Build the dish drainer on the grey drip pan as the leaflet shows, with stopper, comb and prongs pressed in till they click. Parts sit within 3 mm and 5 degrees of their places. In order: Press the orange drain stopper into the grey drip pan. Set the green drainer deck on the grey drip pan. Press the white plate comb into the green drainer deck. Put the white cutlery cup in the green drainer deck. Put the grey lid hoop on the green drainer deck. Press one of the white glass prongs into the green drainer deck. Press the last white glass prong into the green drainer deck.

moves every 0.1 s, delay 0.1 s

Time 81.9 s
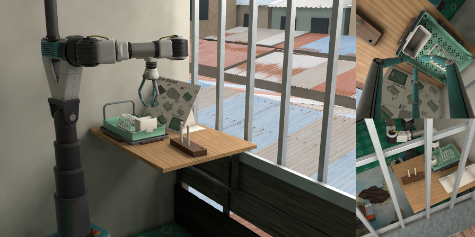C515 R463638840495600507435492576030t500478700i519511700m481511700e504556742

R548507450497497498500e505495478
R547507450e504496477
R547508450498498498500e503497477
R548508450498498498500e501497479
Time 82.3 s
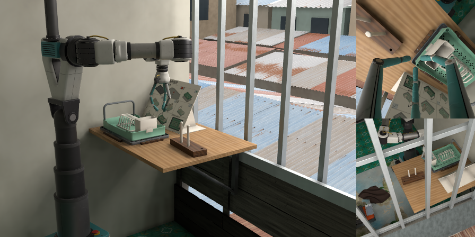C515 R477640825497600504433495574030t500478700i519511700m481511700e508556724

R547509451497497498500e501497481
R544509453e500498482
R538510459498498499500e499498489
R530507469498499499500
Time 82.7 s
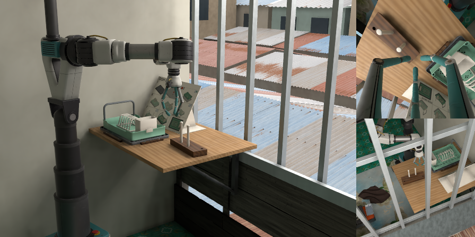C515 R495643806499600501431498572030t500478700i519511700m481511700e508557708

R519505480
R509505490
hold
hold
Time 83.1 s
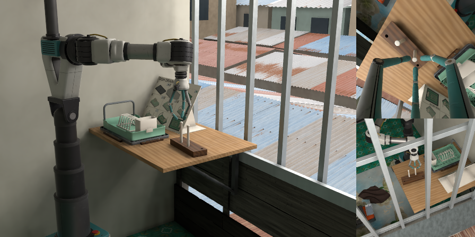C515 R503645797500600500430500571030t500478700i519511700m481511700e507557701

hold
R501508500500499500500
R502516500
R502523500
R501525500t500503500i497499500m503499500
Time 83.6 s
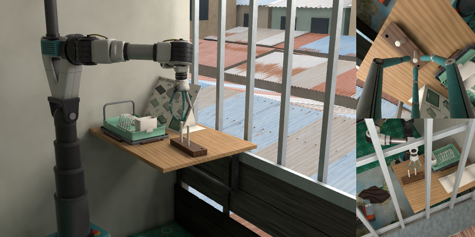C515 R503647797500600499430500571030t500478700i519511700m481511700e507558701

R500526499t500504499i495497498m505498498
R500523499501500500500t500513496i483491494m516491494
R501517499t500502499i497499499m502499499
R501509499t500509497i488493496m511493496
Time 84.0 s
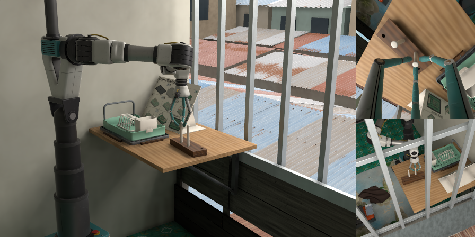C515 R503655798500600499429500571017t500484698i512507698m488507697e507561703

Rt500495503i507504504m493504504
Rt500497502i503502503m496502503
Rt500501500i498499500m502499500
Rt500517494i479488491m521488491
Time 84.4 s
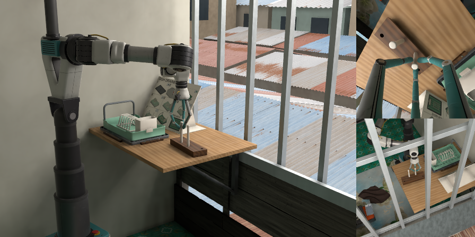C515 R504657798500600500429500571017t500484699i512507699m487507699e507562703

Rt500527489i467480482m533481483
Rt500500501i499499500m501499500
Rt500510497i487491495m513491495
Rt500521491i474484486m526484486
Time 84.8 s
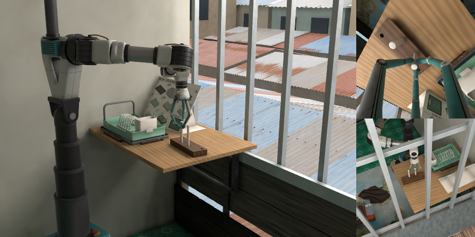C515 R504657798500600500429500571005t500489697i506504697m493505697e507562703

Rt500527488i469482482m531481483
hold
Rt500525489i470481483
Ri471481483m530480483
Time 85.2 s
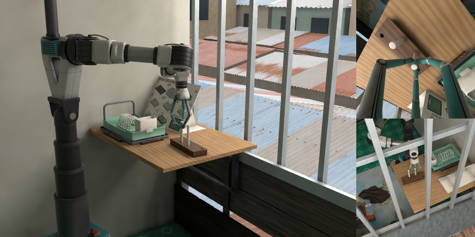C515 R504657798500600500429500571004t500489697i505504697m493505697e507562703

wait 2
R500494499
R500486499
R500480500
R499479502
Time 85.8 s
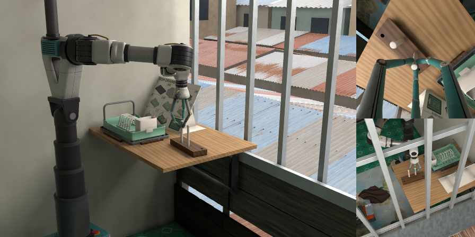C515 R504655798500600500430500571004t500489697i505504697m493505697e507561702

R494479511e503487534
R488480523e504485544
R481483536
R475486545i471480483m529479483
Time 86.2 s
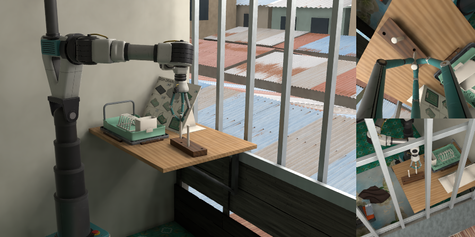C515 R502647801500600500429500571004t500489697i505504697m493505697e507558705

R472487552
R470490554
R469493554
R469496554e484494584
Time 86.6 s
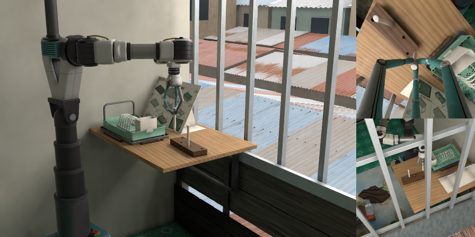C515 R494643815500600500429500571004t500489697i505504697m493505697e508557721

R471499551
R474500547501499500500
R480503536
R486503525i472480483
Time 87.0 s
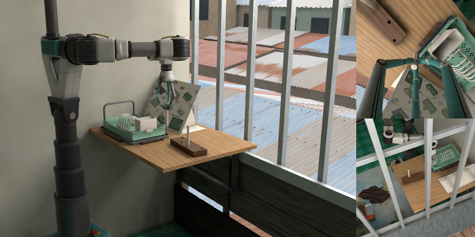C515 R483641836500600499429500571004t500489697i505504697m493505697e504556740

R493503513
hold
hold
hold
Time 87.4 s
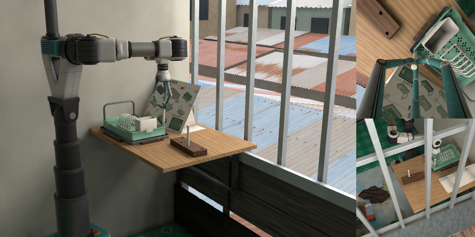C515 R479642843500600500429500570004t500489697i505504697m493505697e502557747

hold
Ri472479483m529478482
R501501498
R502501498
hold
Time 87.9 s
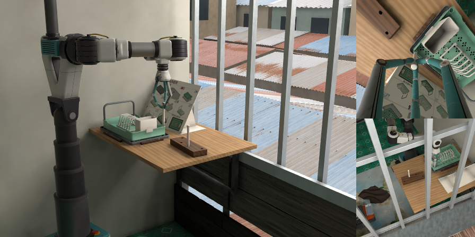C515 R479642843500600500429500570004t500489697i505503697m493504697e502557747

hold
R501501498
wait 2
R499505499499500499500
R497508499499500498500
R497512499
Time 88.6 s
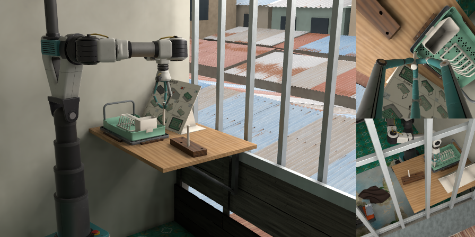C515 R480642843500600500429500570004t500488697i505503697m493504697e502558747

R498514499
R500515498
R501516498
R501515499i473479484m528478483
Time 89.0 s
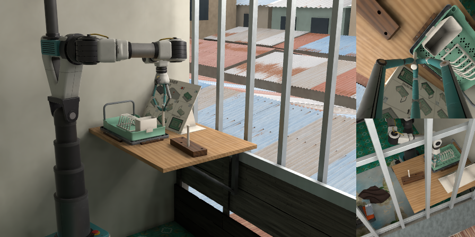C515 R478646843502600499429502570004t500488697i505503697m493504697e502560748

R501515499
R501515499e488502528
R500516497
R500516497
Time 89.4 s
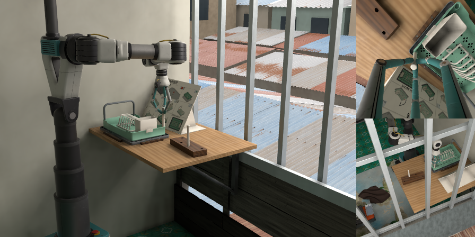C515 R479650844502600500429502570004t500488697i505503697m493503697e502561749

Ri470483483m531483484
hold
hold
R501514497t500513496i484490493m516491493
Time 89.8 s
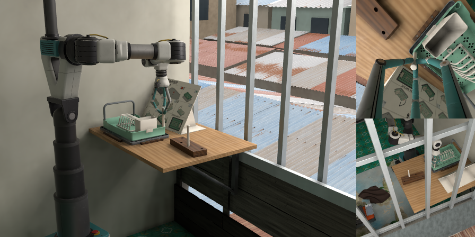C515 R479650844503600500429502570004t500488697i505503696m493504696e501561749

Rt500499500i500499500m500499500
Rt500499500i501500500m499500500
Rt500498500i501500500m498500500
Rt500498500i502500500m498499500
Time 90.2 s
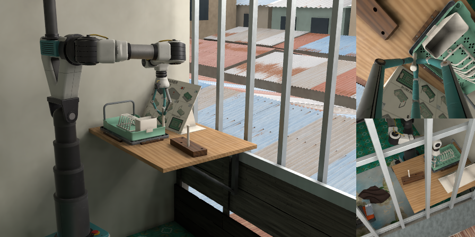C515 R478652843502600499429502570007t500486697i506504697m492506697e501562750

Rt500498500i502500500m498500500
Rt500497500i503501500m497501500
Rt500499500m497501500
Rt500501500m498500500
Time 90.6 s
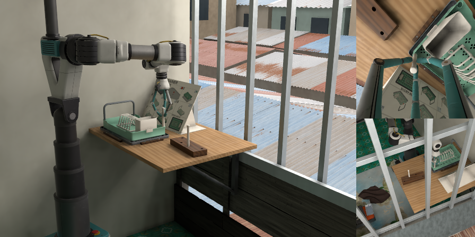C515 R479654843502600499429502570012t500484697i508505697m490506697e501562749

Rt500500501i506503501m496502501
R500496499t500497502i507504502m495503502
R501487499t500496502i507504502m495504502
R501475499t500497501
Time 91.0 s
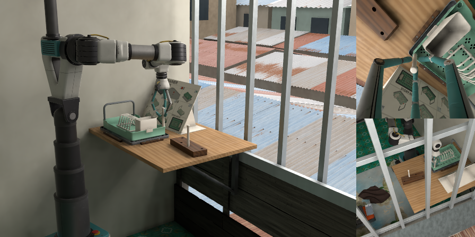C515 R479653843502600499429502570023t500481699i516509698m484508698e501562749

R501465498
R502463496t500499500i501501500m499501500
R505467492
R510475482
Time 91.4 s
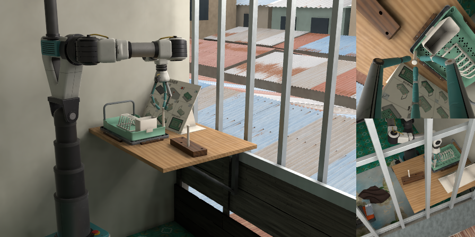C515 R479641843502600500429502570028t500479699i518510699m482510699e502558748

R517482469e501483497
R525489456
R530494447
R532500442
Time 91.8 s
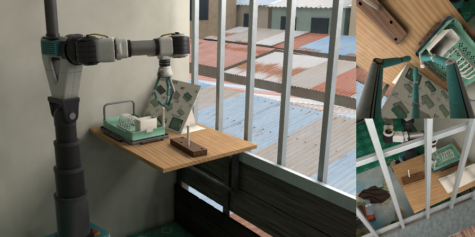C515 R484635833502600500429502570029t500479699i518511699m482511699e505553738

R533504441499500501500
R533507441e503497470
R533510442500501501500e502498469
R533513442500501501500e500498467
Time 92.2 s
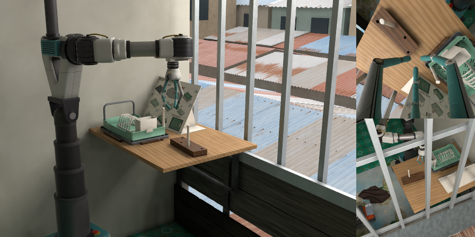C515 R495636813501600499429501570029t500479699i518511699m482511699e508554718

R532516442
R532515444500500501500
R529517447
R525516455
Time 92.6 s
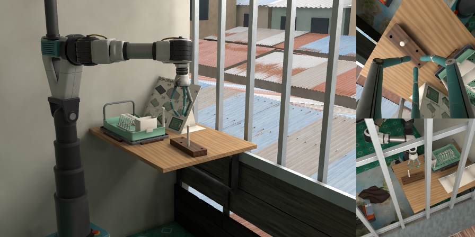C515 R506640793501600500429500571029t500479699i518511699m482511699e506555698

R519514466
R512511478
R506507489
hold
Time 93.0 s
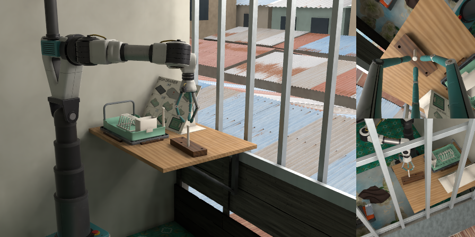C515 R512644782500600500429500571029t500479699i518511699m482511699e504557687

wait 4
R500501500
hold
hold
hold
R500509500
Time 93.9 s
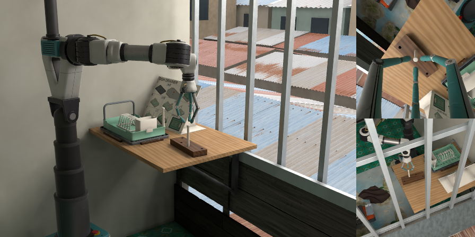C515 R512645782501600500429501571029t500479699i518511699m482511699e504557687

R500517500
R501525500500500501500
R501527500t500502500i498499500m501499500e506503524
R501526499i497498499m503498499
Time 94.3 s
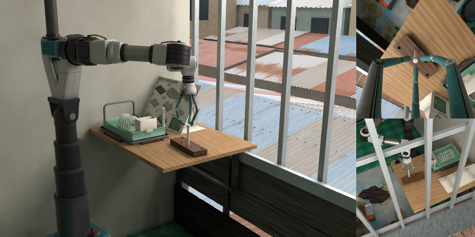C515 R512649782500600500429501571029t500479699i518511699m482511699e504559688

R500523499t500511496i485492495m514491495
R500517499t500502501i498499501m502499501
Rt500508498i491495498m508495498
Rt500510497i488493496m512494496
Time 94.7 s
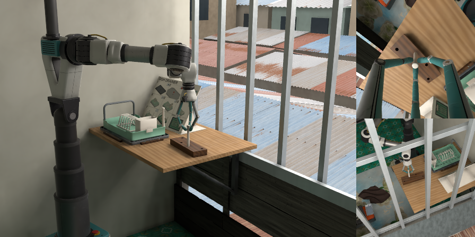C515 R512656782500600499429500571010t500487697i509505697m491505696e504561689

Rt500500501i501500501m499501501
Rt500500501i499499501m501500501
Rt500511496i485491494m514491494
Rt500525490i470483485m530483485
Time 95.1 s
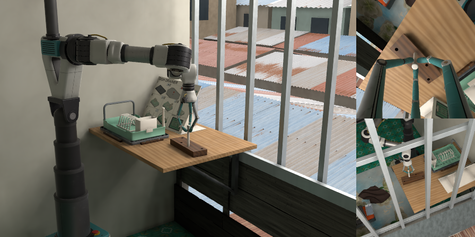C515 R512657782500600500429500571011t500487699i509505698m490506698e504561689

Rt500527488i467481481m533481482
Ri468481482
Rt500525489m531480483
Rm530480483
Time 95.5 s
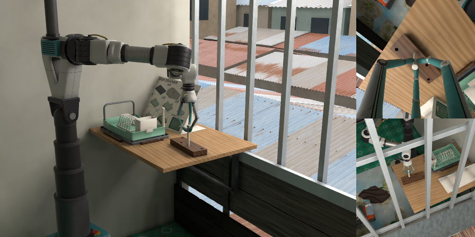C515 R512657782500600500429500571005t500490697i507504698m493506697e504561689

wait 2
R500494499
R500486499
R499480500
R496479501
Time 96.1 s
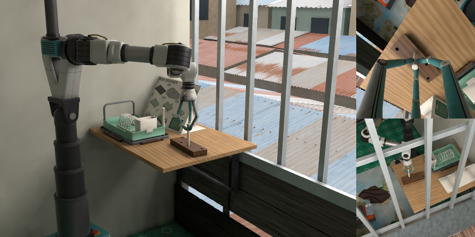C515 R512654782500600500429500571005t500490697i507504698m493506697e504560689

R485480506m529479483
R472482511
R458484518e509491537
R448486523e510490545
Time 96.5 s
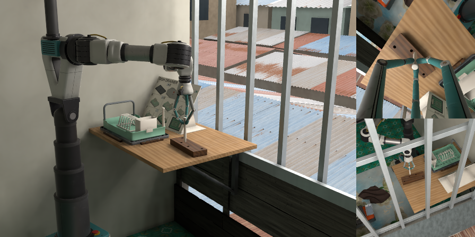C515 R506647785500600500429500571005t500490697i506504698m493505697e504558689

R442489525
R440491526
R439494525
R438495526
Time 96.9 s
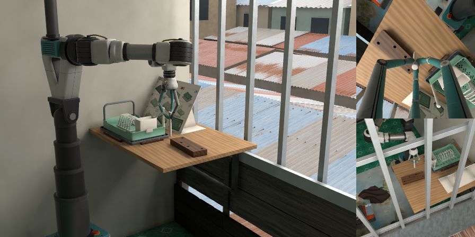C515 R486643794500600499429501571005t500490697i506504698m493505697e506557697

R439496526e503497577
R439498525e500496581
R439499526e496498585
R439501525e491500589
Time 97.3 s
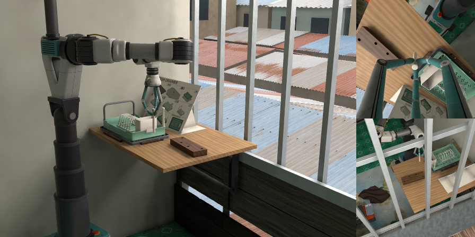C515 R465641804500600499429501571005t500490697i506504698m493505697e508557713

R442501525i469480482m529478483e486500590
R446502522e483499586
R457503517
R470504512
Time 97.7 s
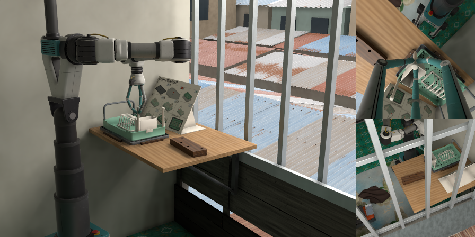C515 R447641812500600499429501571005t500490697i506504697m493505697e506558732

R484503506
R494503502501500501500
R500502499
hold
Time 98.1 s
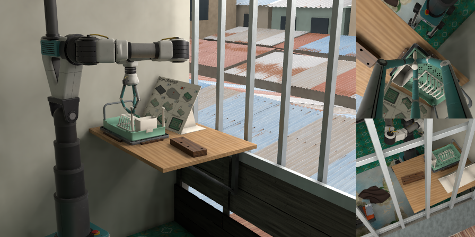C515 R439642815500600500429500571005t500490697i506504698m492504697e505559740

hold
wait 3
R503502498
hold
hold
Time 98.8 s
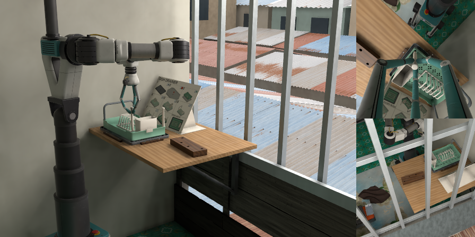C515 R439642815499600500429500571005t500490697i506504698m492504697e505559740

hold
hold
R501506498t500524490m531480482
R500510498
R500514498
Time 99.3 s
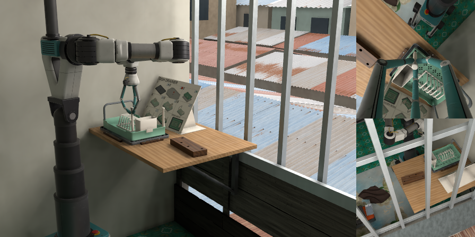C515 R439643815499600500429500571005t500490697i506504698m493504697e505559739

R500515498
R501516498
R501515498
R501515498
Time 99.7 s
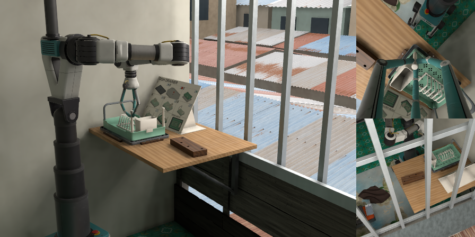C515 R439647815499600500429500571004t500490697i506504697m493505697e504562740

R502515499
R502515499
R502517498i470479482m529478483
hold
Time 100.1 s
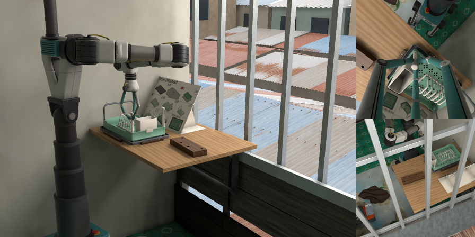C515 R439650815500600500429499571004t500489697i506504697m493505697e504564740

Rt500526489i469482483m531482484
hold
hold
Rt500513496i484490493m516490493
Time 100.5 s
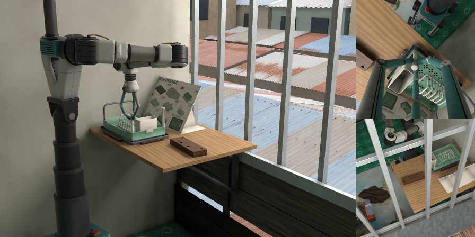C515 R439650815500600501429499571004t500489697i506504697m494505696e504564740

Rt500499500i500499500m500499500
Rt500498500m499500500
R502513497t500498500i501500500m498500500
Rt500498500i501500500m498499500
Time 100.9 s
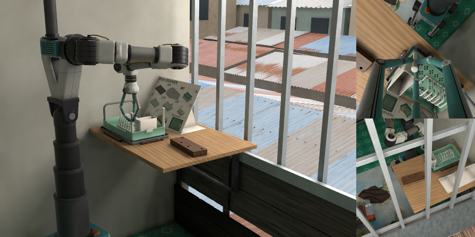C515 R439653815500600500429500571009t500487697i508505697m492506697e504566740

Rt500498500i501500500m498500500
Rt500494501i508504501m493503501
Rt500494502i509505502m490504502
Rt500496502
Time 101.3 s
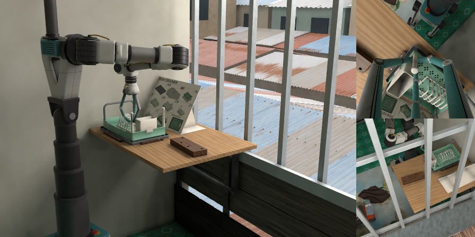C515 R439654815499600500429500571018t500482698i513507698m488508697e504566740

Rt500498501m496502501
R501496499m499501501
R502487499i501501500
R502475499
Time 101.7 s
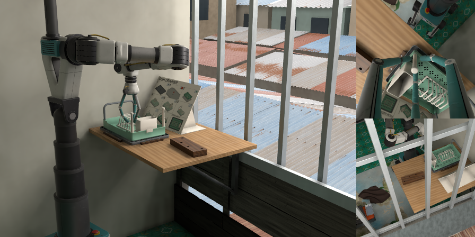C515 R439653815499600500429500571029t500479699i518510699m481511699e504566740

R502464499
R504457496t500494500i505503500m495503500
R508455493t500488500i510506500m490506500e495467522
R517457485t500484500i514508500m486508500e497467512
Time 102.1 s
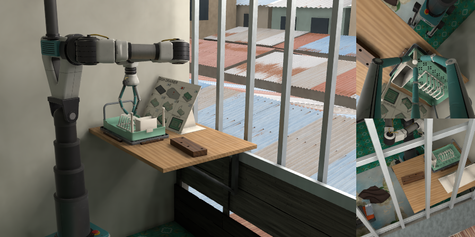C515 R439640815500600500429499571036t500476699i521512699m479512700e505560739

R526460477t500483500i516509500m485509500
R534465470t500486500i512507500m488507500
R538473467
R535482470i503502500
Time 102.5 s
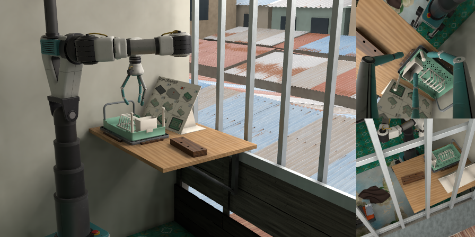C515 R447627807500600500429499571076t500455699i538522699m462522700e507551728

R528491478
R518498486
R510501493
hold
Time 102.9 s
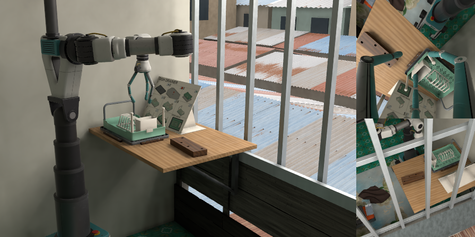C515 R456623800499600500429499571079t500453699i540523699m460523700e508549714

hold
hold
hold
hold
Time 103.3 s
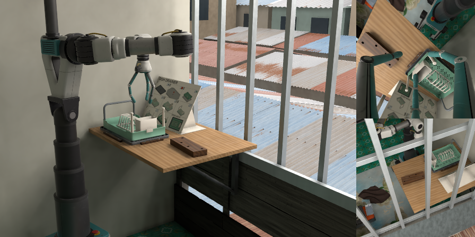C515 R456623800500600500429500571079t500453699i540523699m460523700e508549713

hold
hold
hold
hold
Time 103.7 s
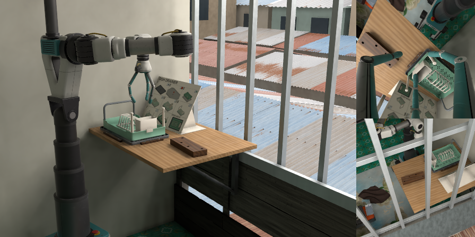C515 R456623800500600500429500571079t500453699i540523699m460523700e508549713

done
